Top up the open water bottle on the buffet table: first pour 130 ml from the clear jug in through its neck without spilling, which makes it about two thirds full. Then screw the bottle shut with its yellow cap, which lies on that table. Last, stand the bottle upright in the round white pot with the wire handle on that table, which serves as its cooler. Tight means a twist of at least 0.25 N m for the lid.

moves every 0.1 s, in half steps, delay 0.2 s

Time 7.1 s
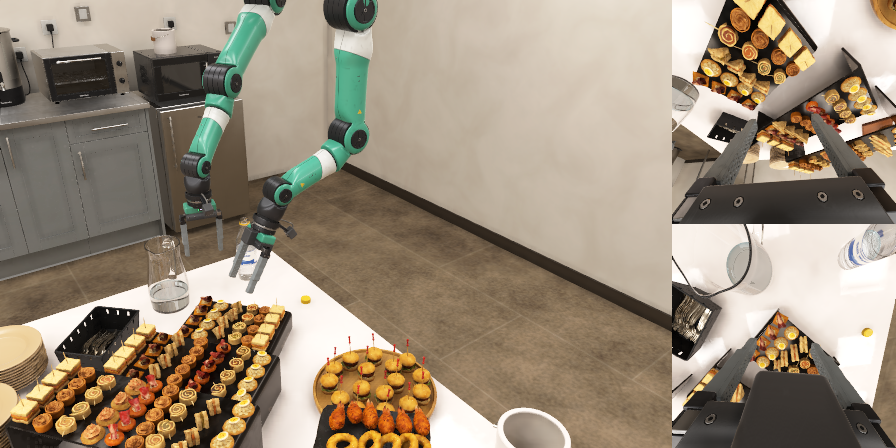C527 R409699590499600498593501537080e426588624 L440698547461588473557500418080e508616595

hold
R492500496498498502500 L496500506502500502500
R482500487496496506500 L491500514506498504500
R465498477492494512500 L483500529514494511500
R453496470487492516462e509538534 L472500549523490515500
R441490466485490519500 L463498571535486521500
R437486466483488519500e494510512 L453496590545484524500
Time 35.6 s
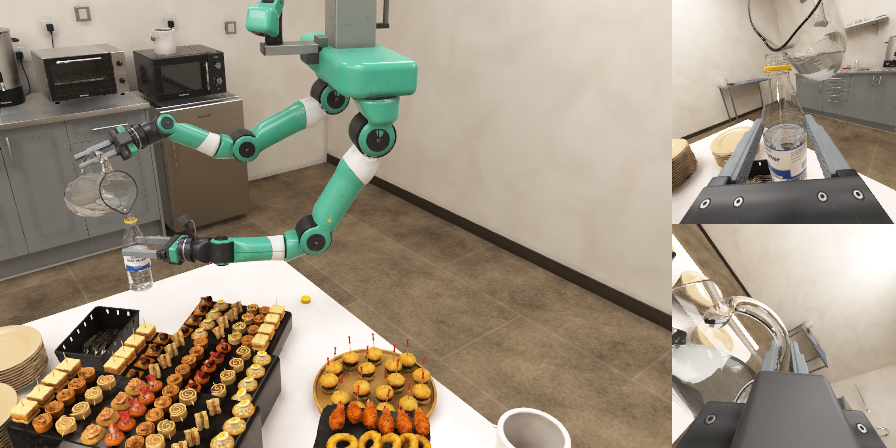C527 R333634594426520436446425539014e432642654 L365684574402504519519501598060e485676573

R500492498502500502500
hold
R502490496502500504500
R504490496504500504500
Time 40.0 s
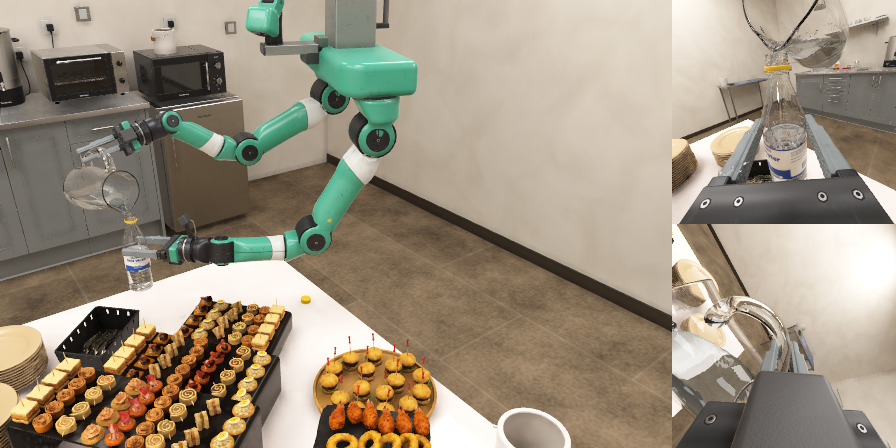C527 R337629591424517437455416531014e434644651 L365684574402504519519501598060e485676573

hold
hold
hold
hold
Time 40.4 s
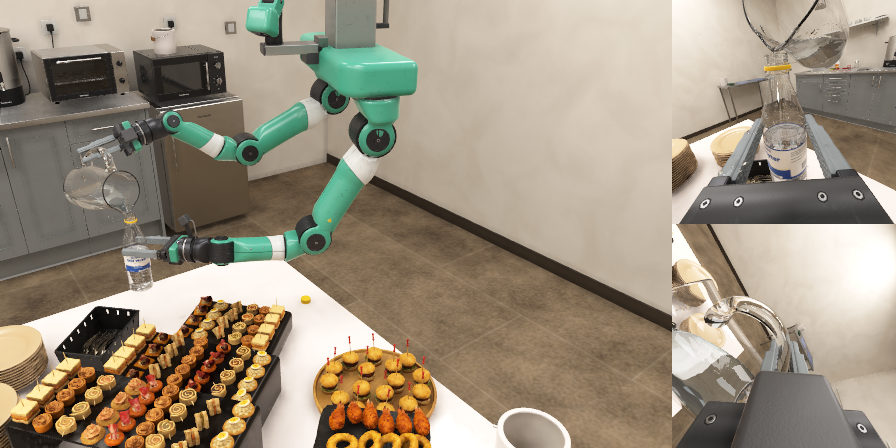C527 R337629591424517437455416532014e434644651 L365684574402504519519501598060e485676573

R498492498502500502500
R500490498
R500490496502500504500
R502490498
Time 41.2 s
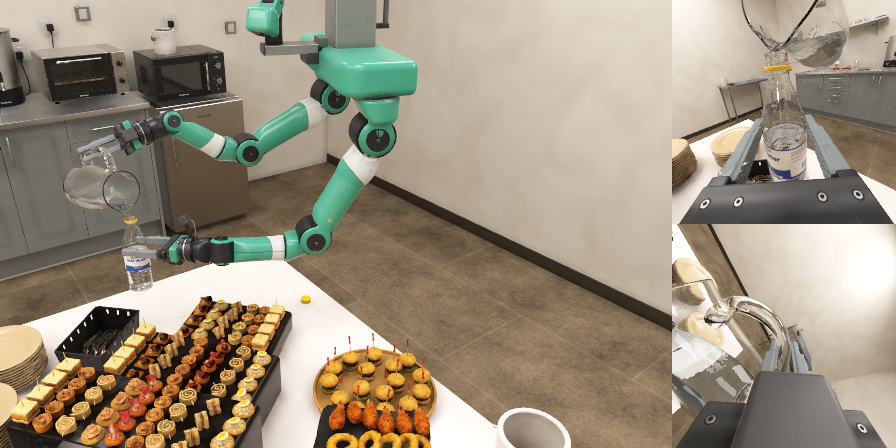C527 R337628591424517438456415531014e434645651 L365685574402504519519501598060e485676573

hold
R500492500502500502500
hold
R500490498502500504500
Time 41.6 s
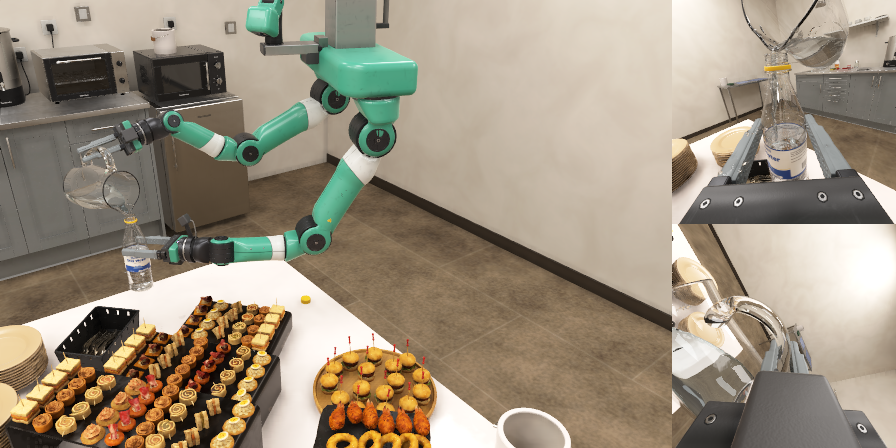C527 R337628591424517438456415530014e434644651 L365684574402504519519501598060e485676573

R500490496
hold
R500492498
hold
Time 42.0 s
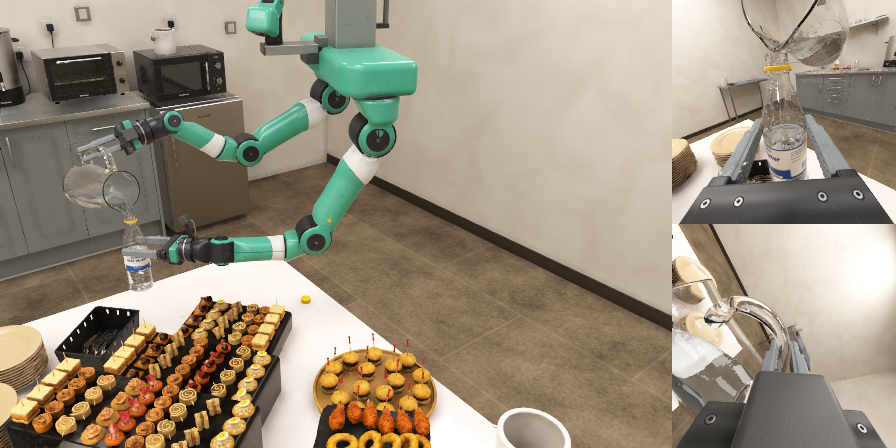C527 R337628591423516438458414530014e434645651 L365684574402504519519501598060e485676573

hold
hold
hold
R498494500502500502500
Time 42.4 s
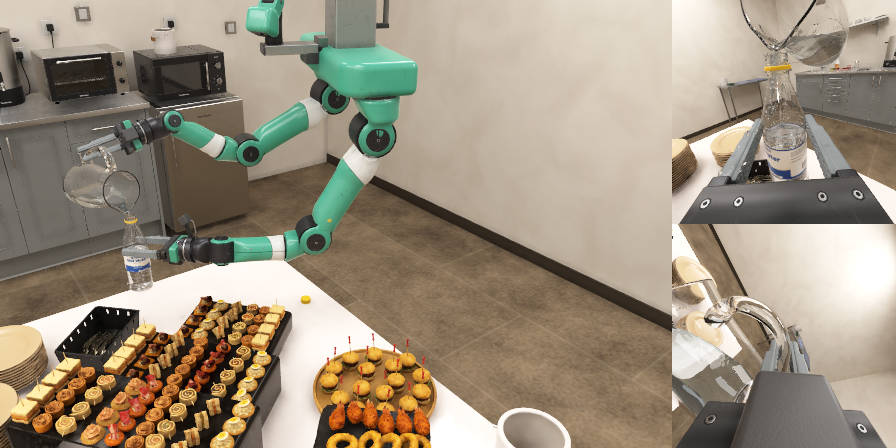C527 R338628590423516438458414530014e435645651 L365685574402504519519501598060e485676573

R500492498
R500492498504500504500
R502490498
R500492498
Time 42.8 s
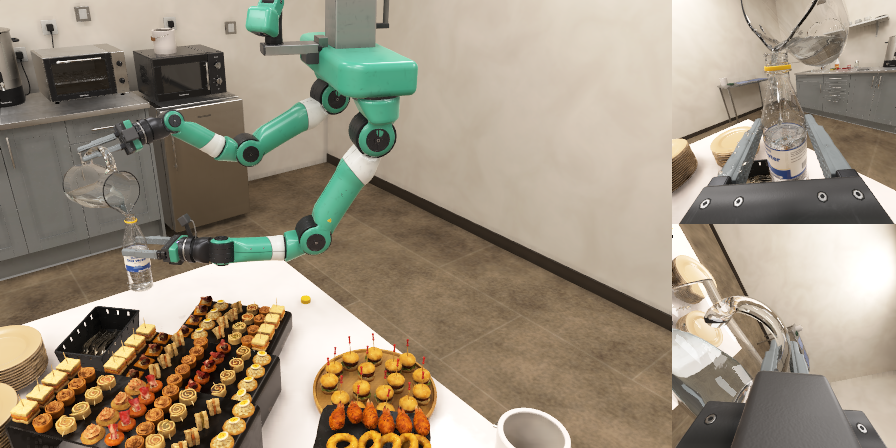C527 R338627590423516438458414529014e435645651 L365685574402504519519501598060e485676573

hold
hold
hold
hold
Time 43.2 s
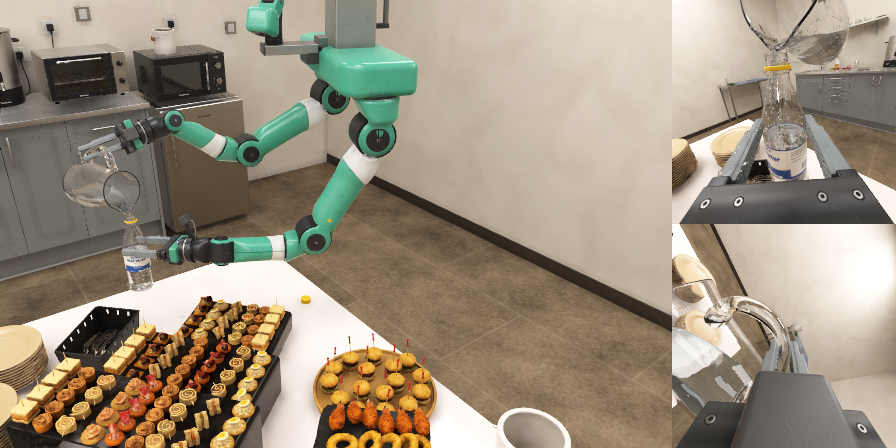C527 R338627590423516438459413528014e435645650 L365685574402504519519501598060e485676573

R500492500
R500492498502500502500
R500492498
R500492496502500504500
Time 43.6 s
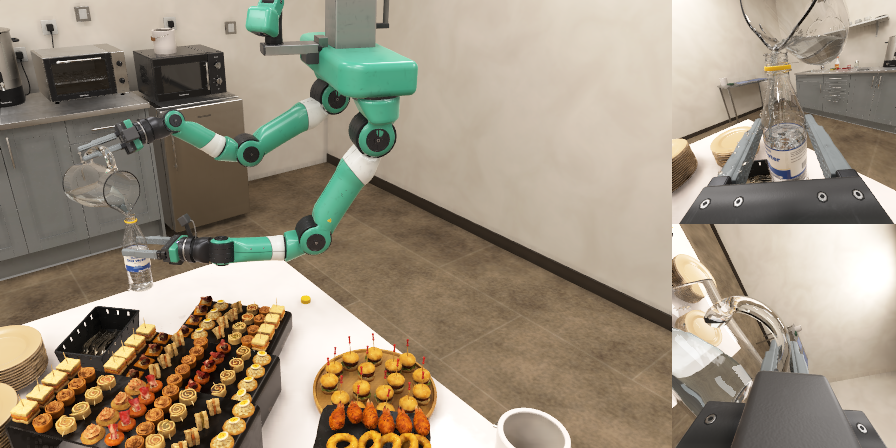C527 R338627590423516438459413528014e435645650 L365685574402504519519501598060e485676573

R500492498
hold
hold
hold
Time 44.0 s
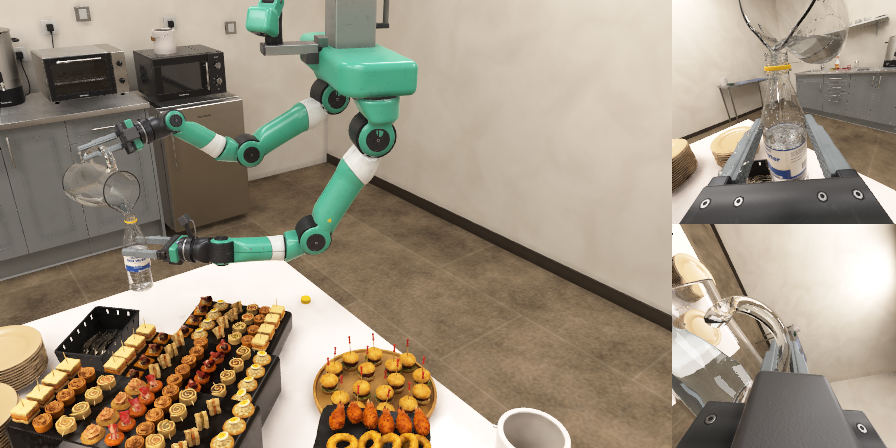C527 R339627590423516438460413528014e435645650 L365685574402504519519501598060e485676573

hold
hold
hold
hold
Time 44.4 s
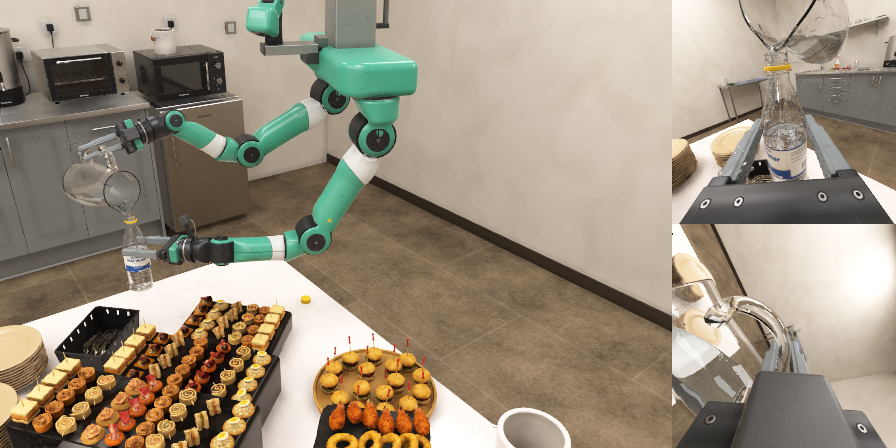C527 R339627590423516438460413528014e435645650 L365685574402504519519501598060e485676573

R498492500
R500492500502500502500
hold
R500494498
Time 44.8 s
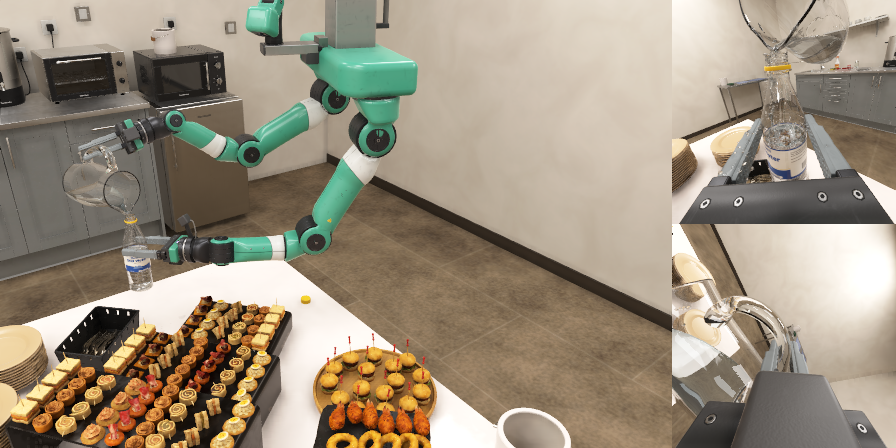C527 R339626590423516438460413528014e435645650 L365685574402504519519501598060e485676573

R500494498
hold
hold
R496498502500500500500
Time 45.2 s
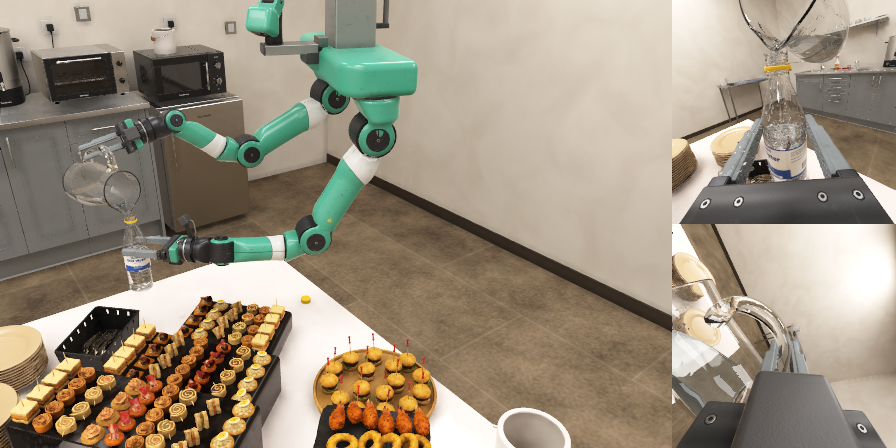C527 R339626589423516438460412527014e435645650 L365685574402504519519501598060e485676573

R492502506496500498500
R488506510494500494500
R484510511492500490500
R484512513490500488500
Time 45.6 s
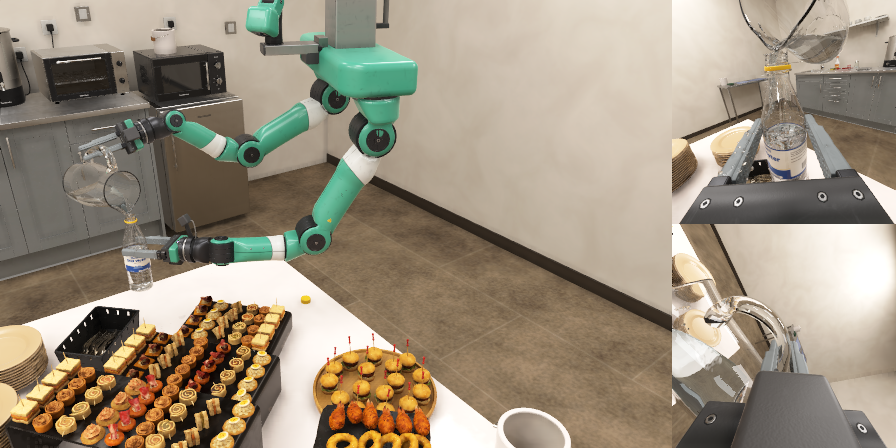C527 R338627590423515438460413528014e435645650 L365685574402504519519501598060e485676573

R484512513490500488500
R486512511490500490500
R486508509492500492500
R490504506
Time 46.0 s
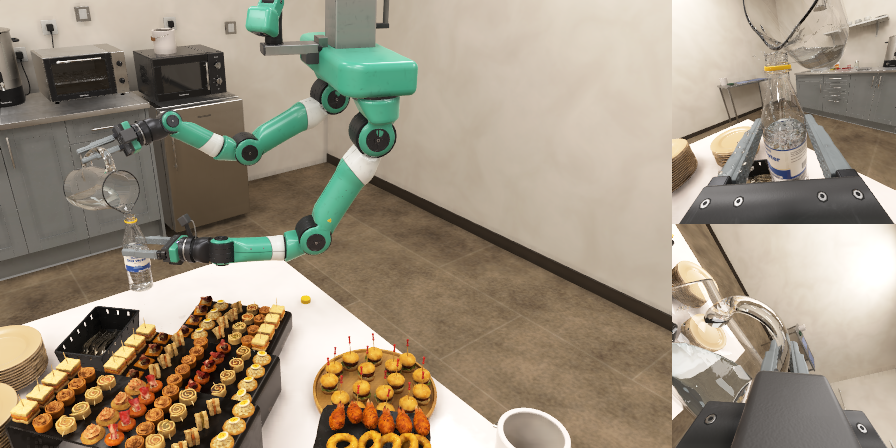C527 R336629592424517437454417532014e434644652 L365685574402504519519501598060e485676573

hold
hold
hold
hold
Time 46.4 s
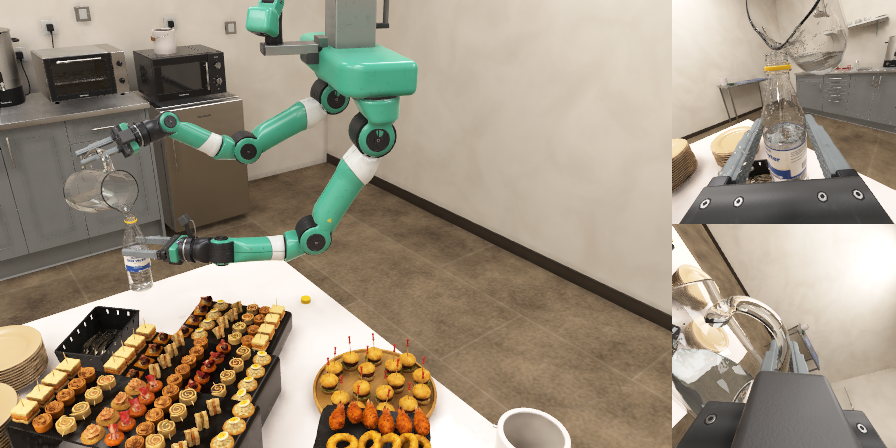C527 R335631593425518436451420535014e433643653 L365685574402504519519501598060e485676573

hold
hold
hold
hold
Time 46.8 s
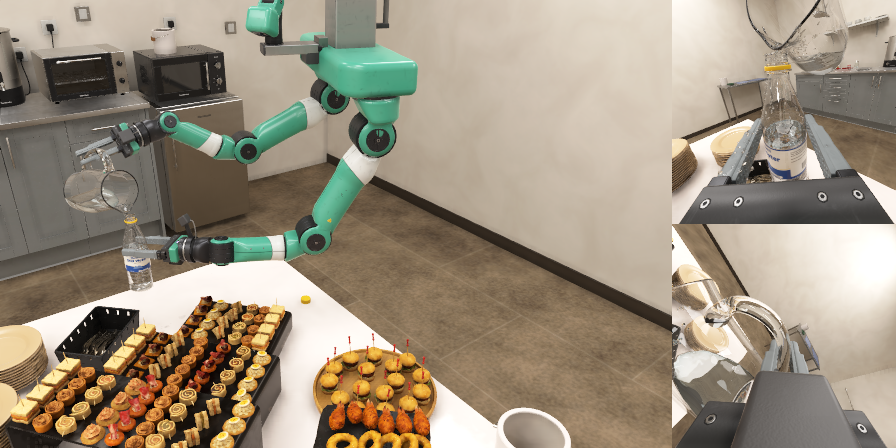C527 R335631593425518436451420535014e433643653 L365685574402504519519501598060e485676573

hold
hold
hold
hold
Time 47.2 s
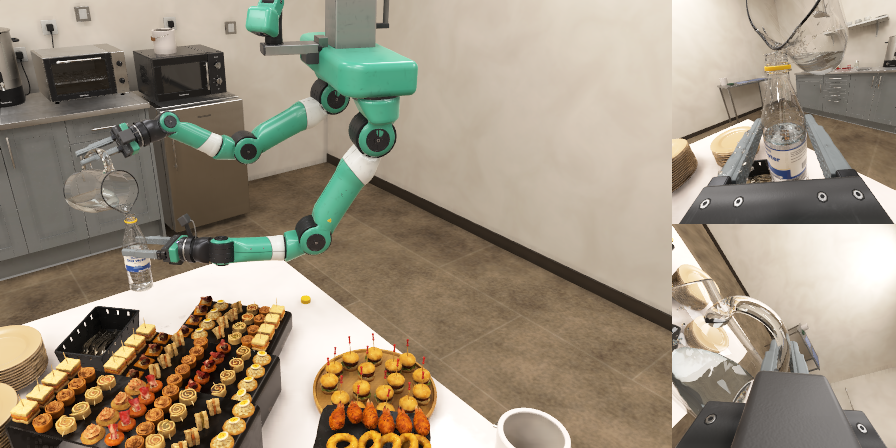C527 R335631593425518436451420535014e433643653 L365685574402504519519501598060e485676573

hold
hold
hold
hold
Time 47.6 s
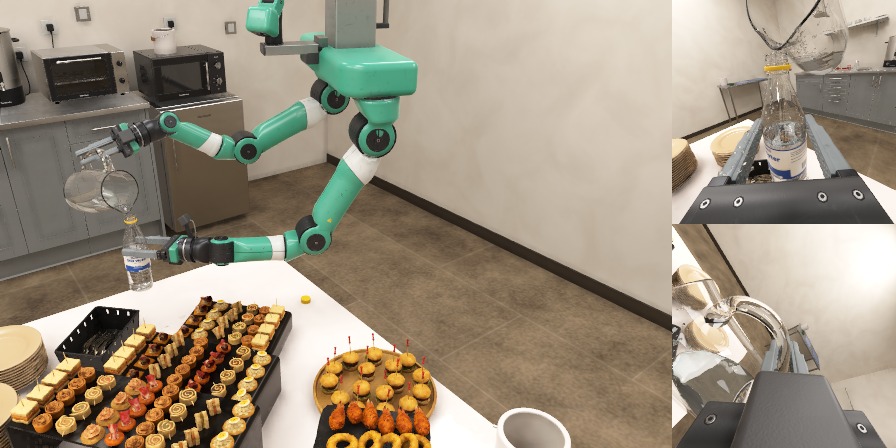C527 R335631593425518436451420535014e433643653 L365685574402504519519501598060e485676573

hold
hold
hold
hold
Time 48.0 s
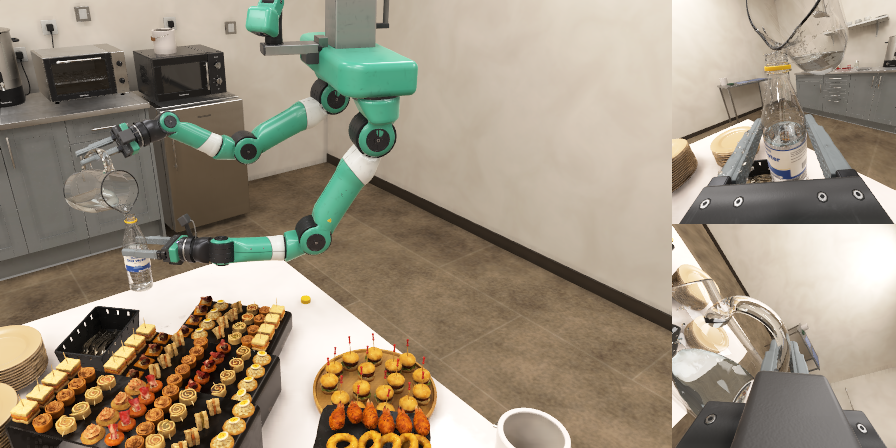C527 R335631593425518436451420535014e433643653 L365685574402504519519501598060e485676573

hold
hold
hold
hold
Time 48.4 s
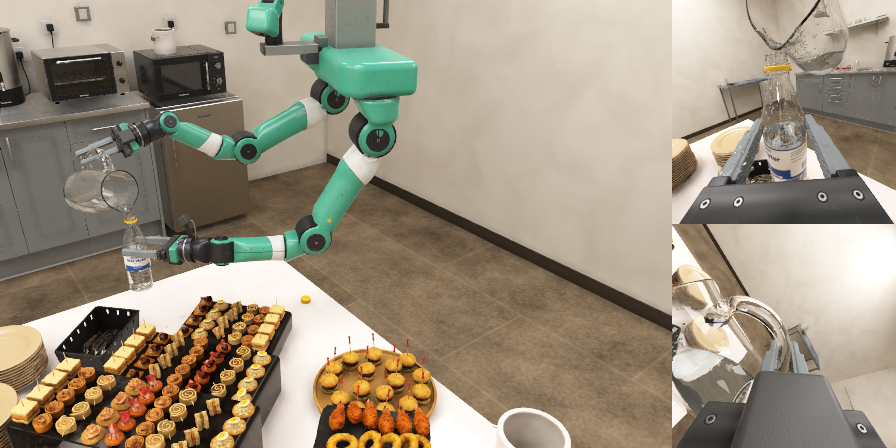C527 R335631593425518436451420535014e433643653 L365685574402504519519501598060e485676573

hold
hold
hold
hold
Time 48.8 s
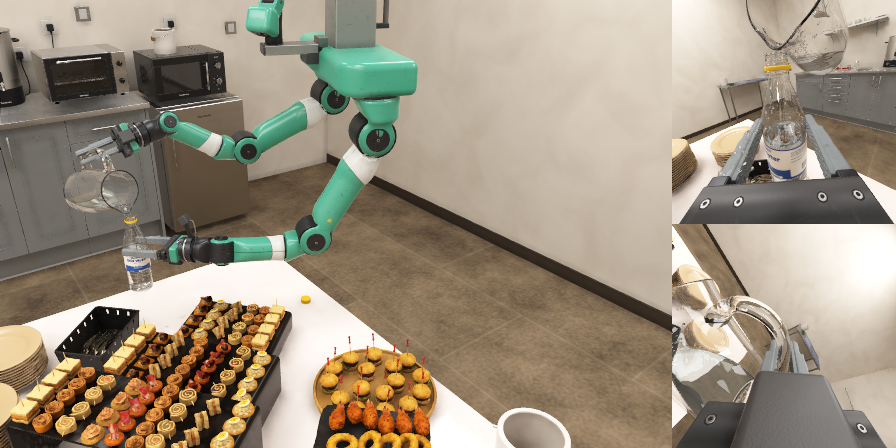C527 R335631593425518436451420535014e433643653 L365685574402504519519501598060e485676573

hold
hold
hold
hold
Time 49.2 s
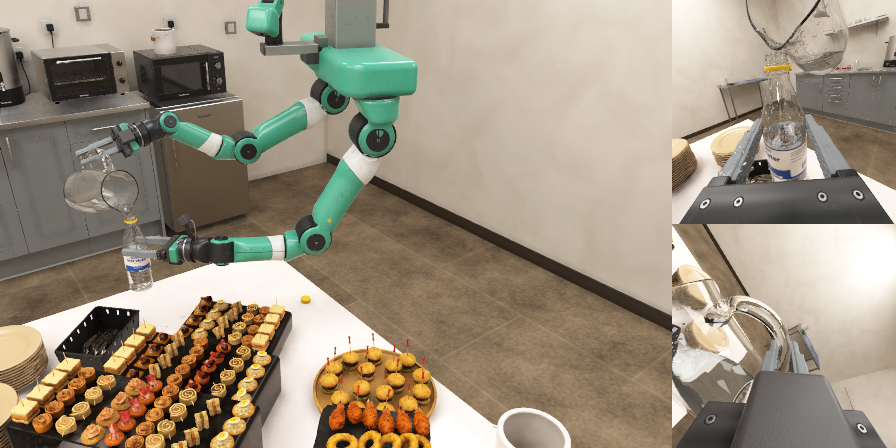C527 R335631593425518436451420535014e433643653 L365685574402504519519501598060e485676573

hold
hold
hold
hold
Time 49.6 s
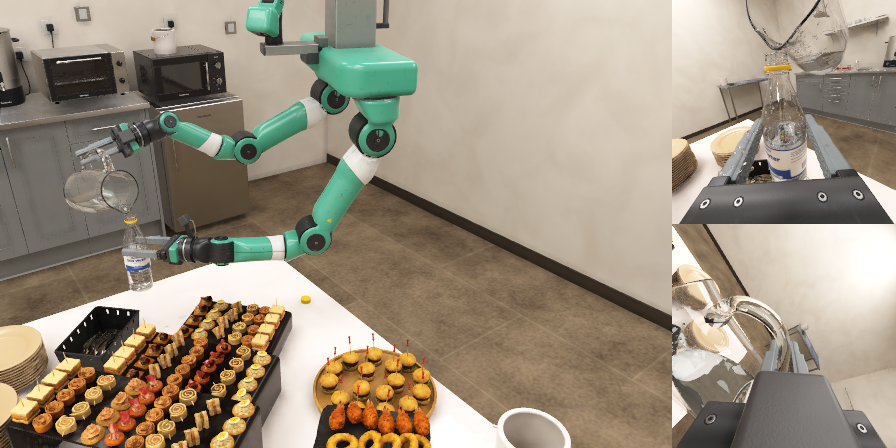C527 R335631593425518436451420535014e433643653 L365685574402504519519501598060e485676573

hold
hold
hold
hold
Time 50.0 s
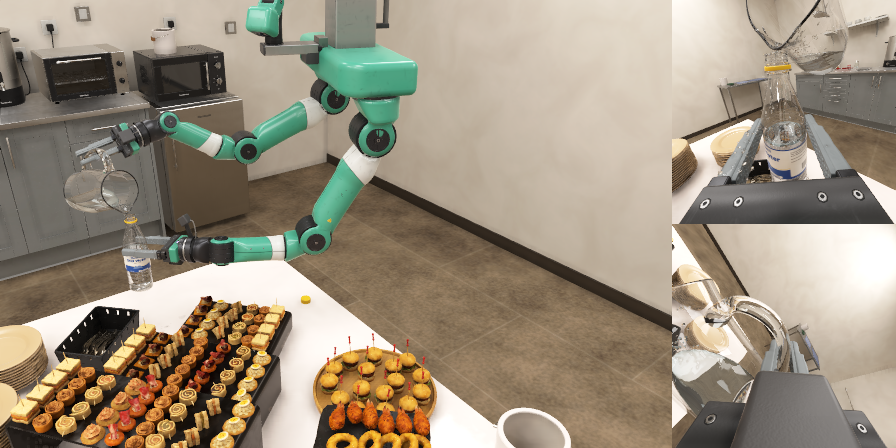C527 R335631593425518436451420535014e433643653 L365685574402504519519501598060e485676573

hold
hold
R494496504498500498500
R488498510496500496500
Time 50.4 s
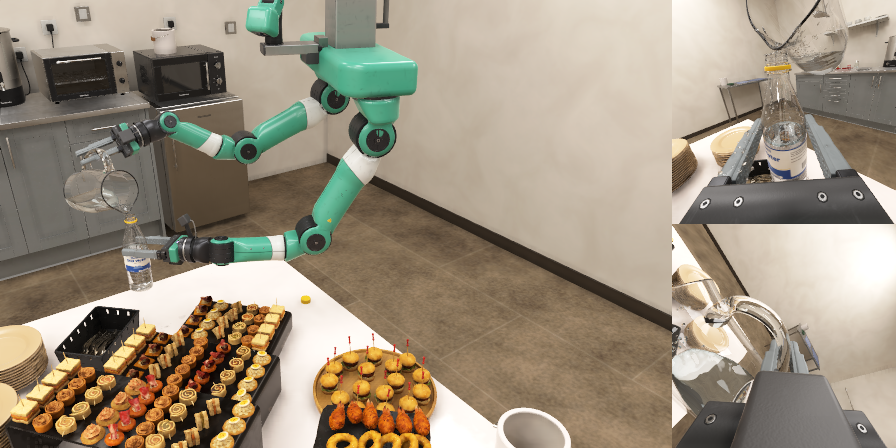C527 R335631593425518436451420535014e433643653 L365685574402504519519501598060e485676573

R475500519492500492500
R467504529490502490500 L498496498
R469510531487504485500 L506496498
R475518531483508483500 L518496497
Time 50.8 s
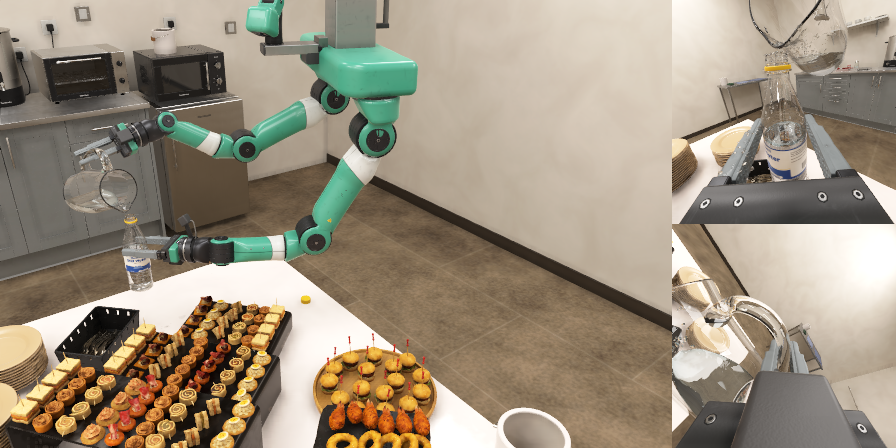C527 R333632594426518436449422536014e432642654 L365685574402504519519501598060e485676573

R489526526479514481500 L542496496
R501532522475520479500 L560494492502502502500
R511538516475522479500 L578496491
R515540515473522477500 L586496489
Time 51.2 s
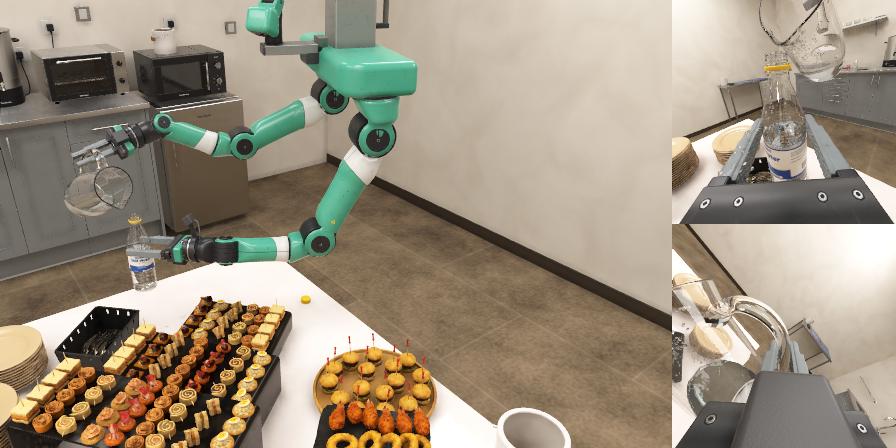C527 R329635599425519437444430545014e431641656 L368684574402504519519501598060e488678574

R515540515473522479500 L590494491500502502500
R515540517471524479500 L590492491
R517542517471524479500 L590492491500504502500
R517542515471524477500 L590494489
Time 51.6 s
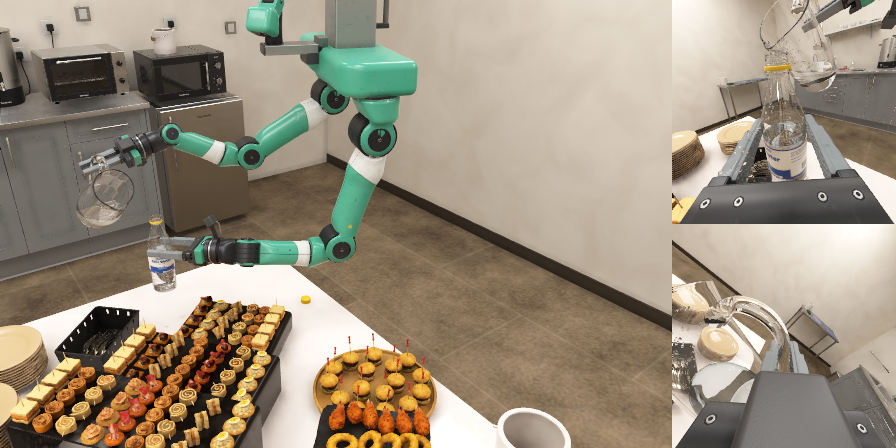C527 R331642602420520444443445561014e435649656 L381684572402504520520500598060e501683575

R519542517469524477500 L588494491500504502500
R519546519469524479500 L580494491
R527554523469524481500 L564494494
R535564527467522485500 L546496496500502502500
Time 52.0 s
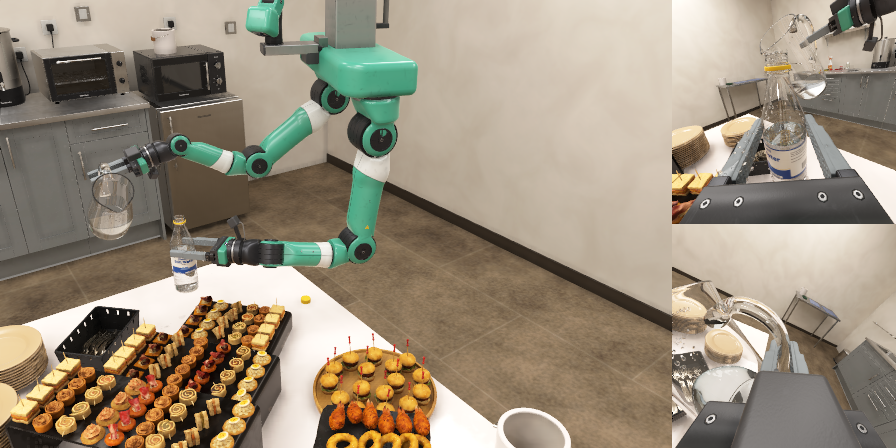C527 R335650605415523453448464578015e440656655 L398683571402504522522500598060e514686578

R545574532464524487500
R551582536464524489500 L510496498
R555586538464524491500
R555586540464524491500 L498498498500500500500
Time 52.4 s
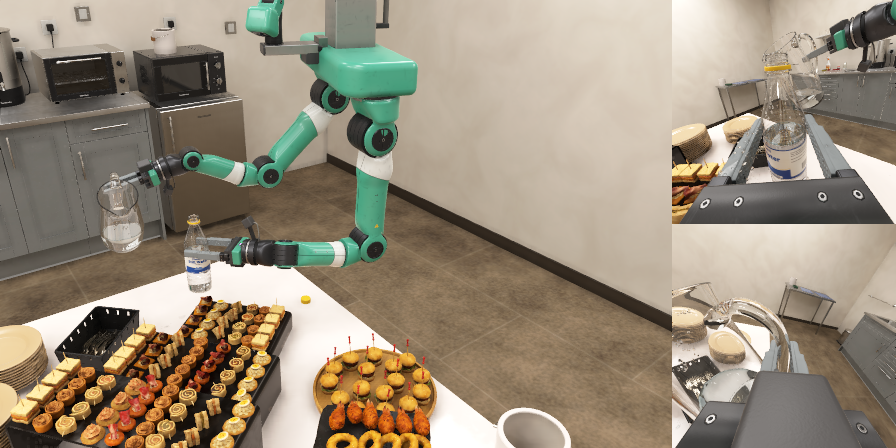C527 R341662610411522461457483589015e448665656 L406683570403503523523501597060e521686580

R555588542462526493500 L498498500
R557588540462526493500
R557588538460526493500
R557588540460524493500
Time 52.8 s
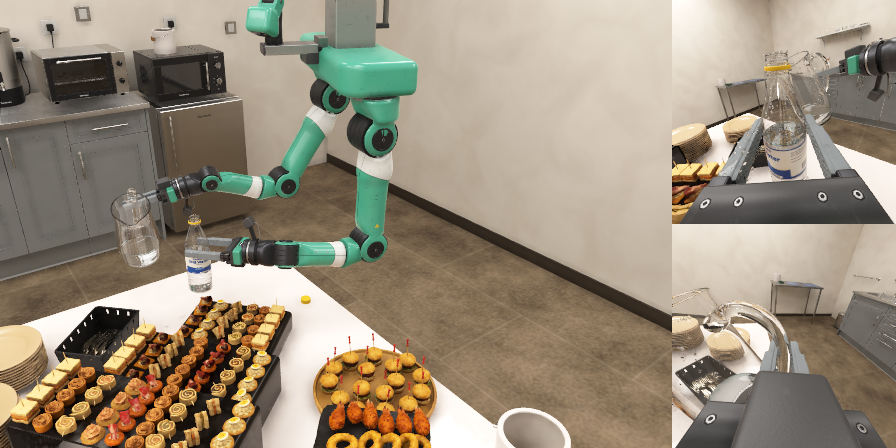C527 R350677617407520471470500595016e460675660 L406683570403504523523501597060e522686580

R557588540460524491500
R557590540460524491500
R555588538462524493500
R553588536462524495500
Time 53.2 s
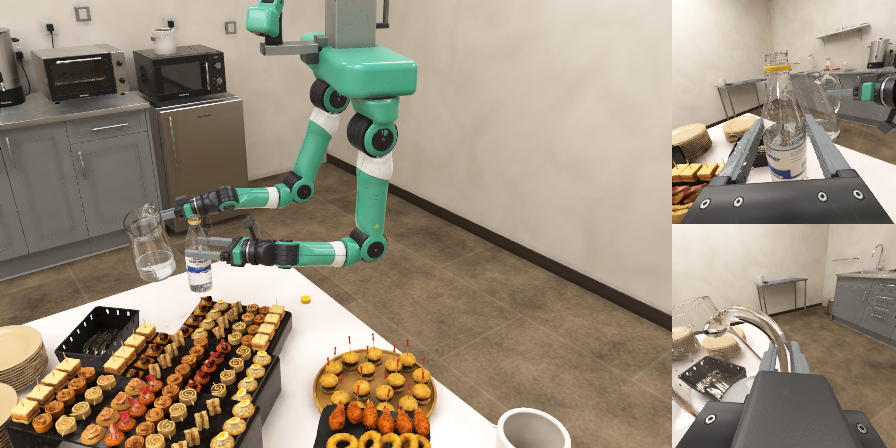C527 R360692623404519480484519597018e472681664 L406683570403504523523501597060e522686580

R545586532464522495500
R537582527464520497500
R527576521468516499500
R519568517472514501500
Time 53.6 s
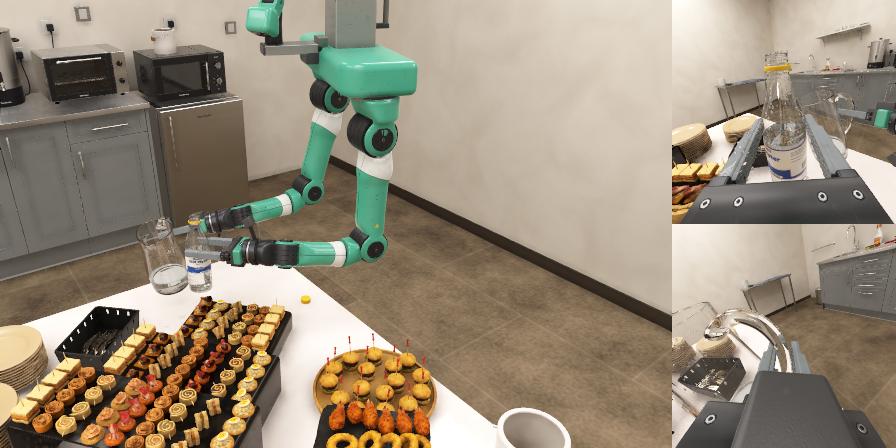C527 R368707629403520489497536593019e479683666 L406683570403504523523501597060e522686580

R514552511476510501500
R508536506
R504518502484504499500
hold
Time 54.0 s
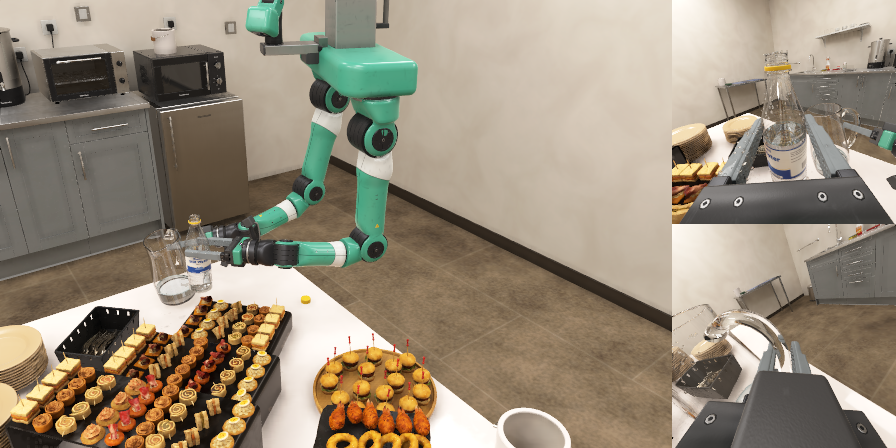C527 R372718632402518494503546589019e480684666 L406683570403504523523501597060e522686581

hold
hold
hold
R498496502492502502500
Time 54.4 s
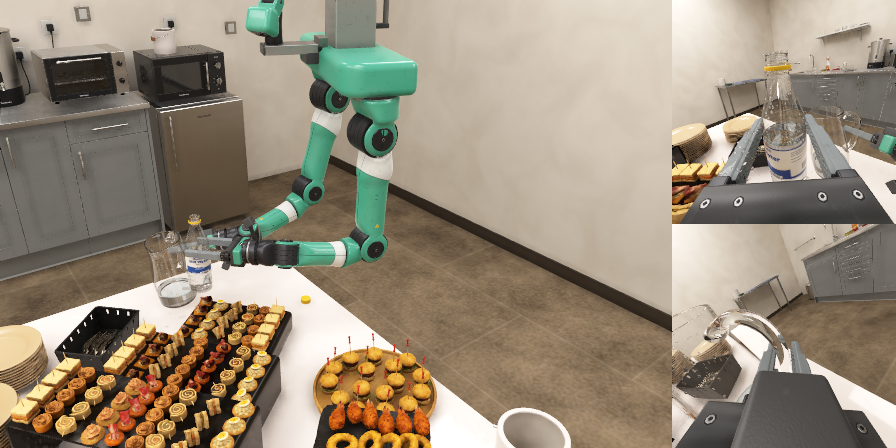C527 R373720633402519495505550587019e479683665 L406683570403504523523501597060e522686581

R500500504490504504500
R502506506488506506500
R506508506486508509500
R506510506486508509500
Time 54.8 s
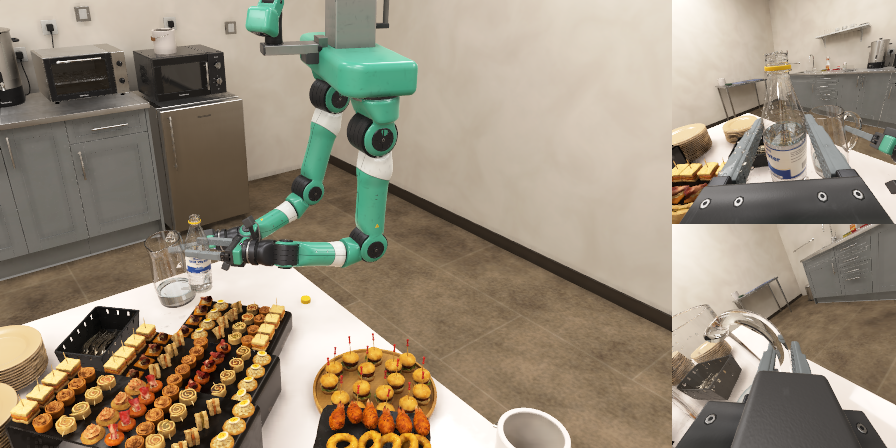C527 R372721633402518496505551586019e479683665 L406683570403504523523501597060e522686581

R506510506486508507500
R502510504488506506500
R500508502
R498506500
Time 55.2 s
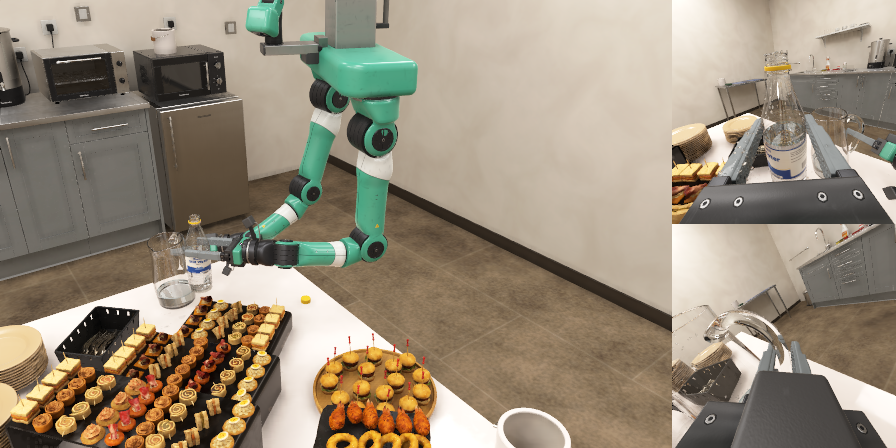C527 R374723634401513499507555584019e478682663 L406683570403504523523501597060e522686581

R498504500
hold
hold
hold
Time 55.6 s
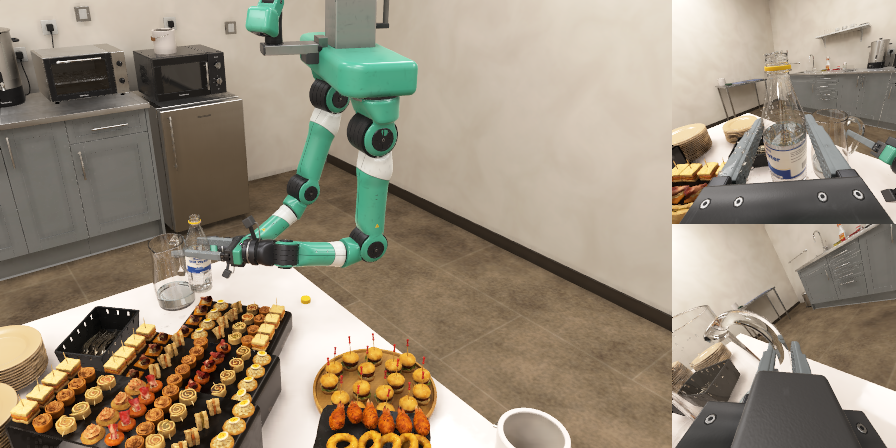C527 R374725634401512500507556583020e476682662 L406683570403504523523501597060e522686581

R498500498494500500524
hold
hold
hold
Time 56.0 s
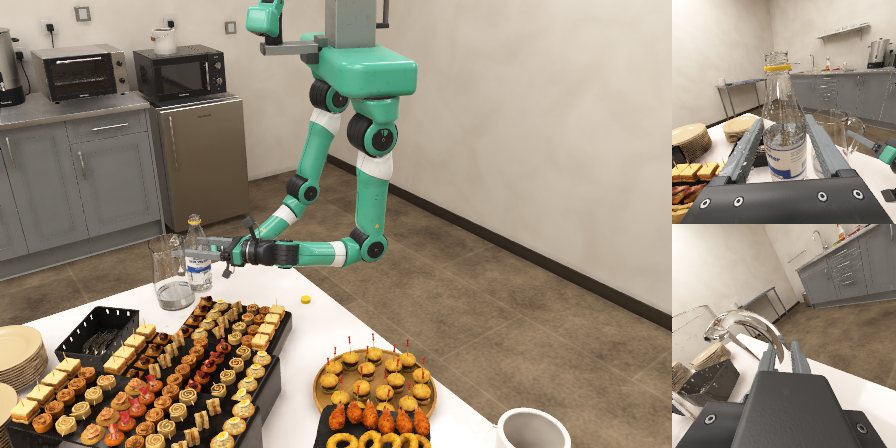C527 R374725635401512501507556582020e476682662 L406683570403504523523501597060e522686581

hold
hold
hold
hold
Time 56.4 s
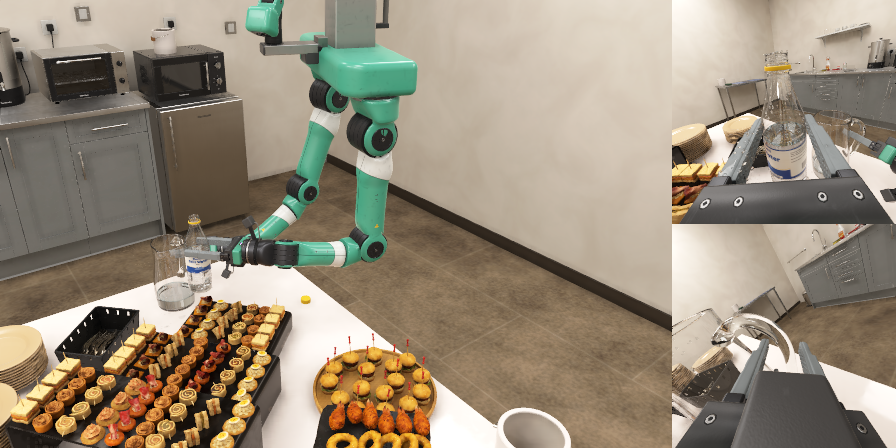C527 R374725634401512500507558581044e475681662 L406683570403504523523501597060e522686581

hold
hold
hold
R508498500
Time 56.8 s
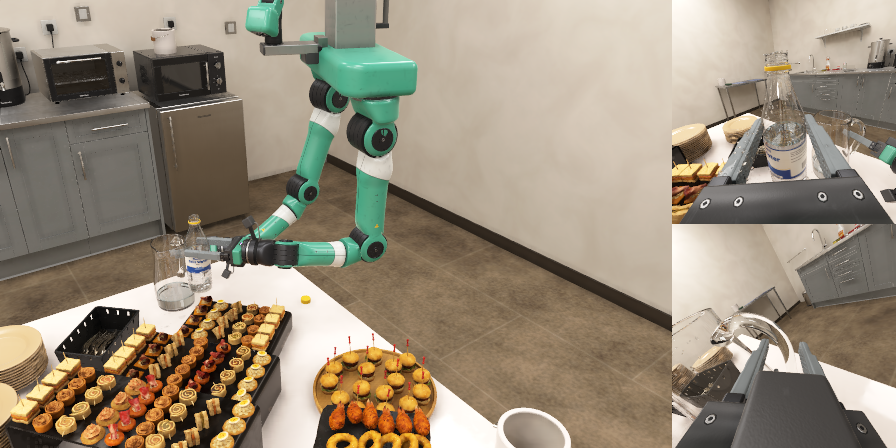C527 R374725634401512500507558581044e476682662 L406683570403504523523501597060e522686581

R518498501
R538496499
R554494500
R566492500
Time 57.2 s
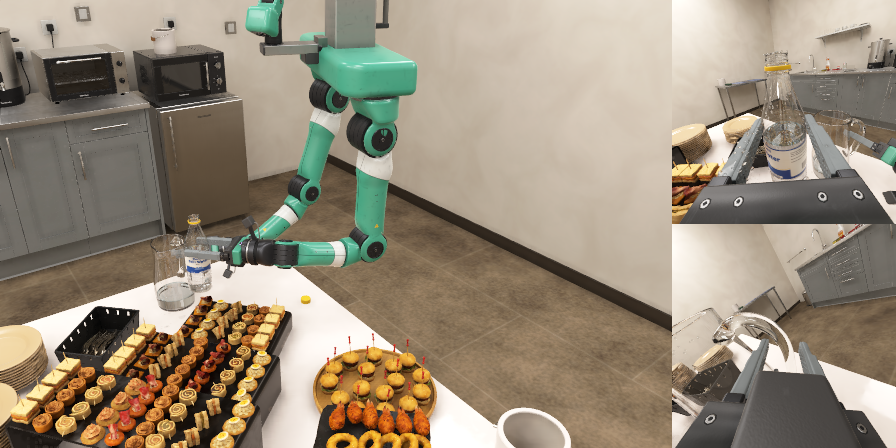C527 R375725634401512500507558581044e477682662 L406683570403504523523501597060e522686581

R568492500
R556492500
R540494499
R522496499
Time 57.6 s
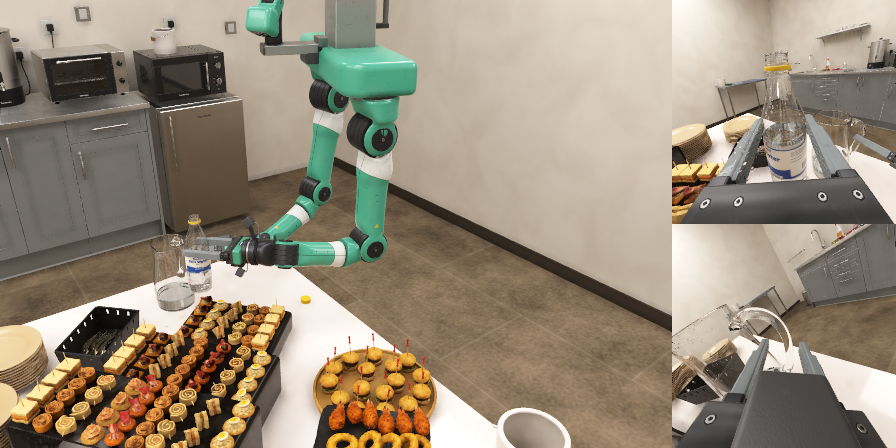C527 R386724634401512500507558581044e486685667 L406683570403504523523501597060e522686580

hold
hold
hold
hold
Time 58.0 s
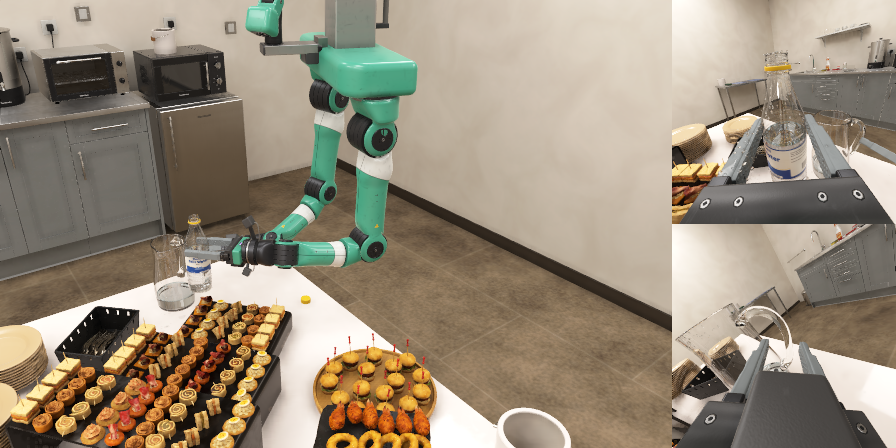C527 R390723634401512500507558581044e490686670 L406683570403504523523501597060e522686580

R500500500
R502500500
hold
R502502500
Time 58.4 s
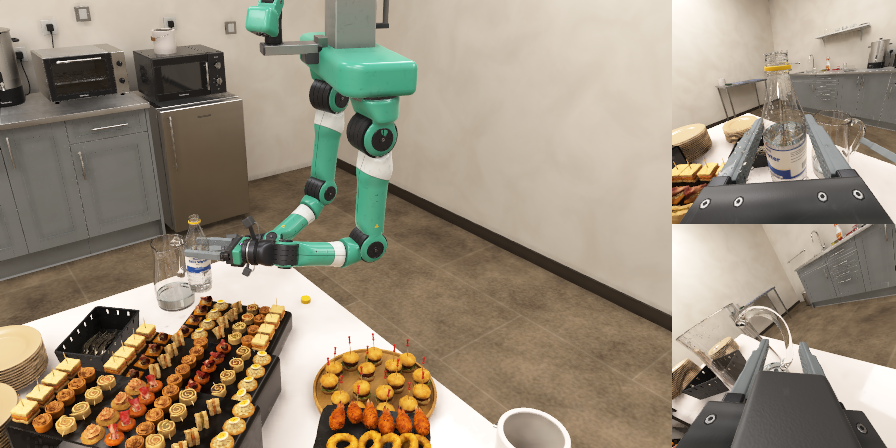C527 R390723634401512500507558581044e490686670 L406683570403504523523501597060e522686581

hold
hold
hold
R500498500
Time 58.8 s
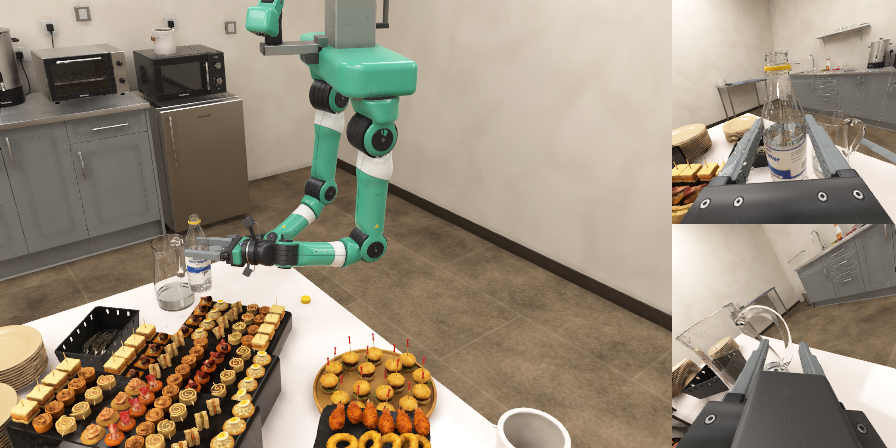C527 R390723634401512500507558581044e490686670 L406683570403504523523501597060e522686581

R500494500e500494500 L500492500e500494500
R500482500e500482500 L500482500e500482500
R500468500e500468500 L500468500e500468500
R500454500e500456500 L498454498e498456500
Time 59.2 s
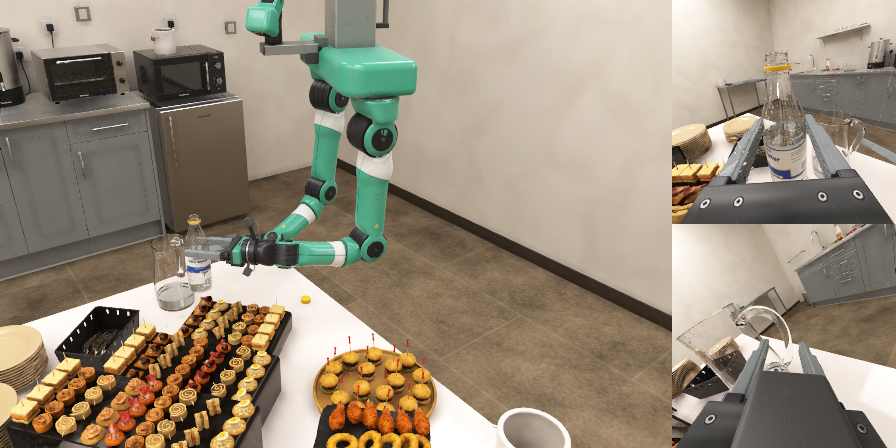C527 R390723634401512500507558581044e490686670 L406683570403504523523501597060e522686581

R500442500e504450502 L498440498e498448500
R500436500e504446504 L498434500e498446500
R500434500e504446504 L500432500e498444500
R500438500e502444502 L500438500e500444500
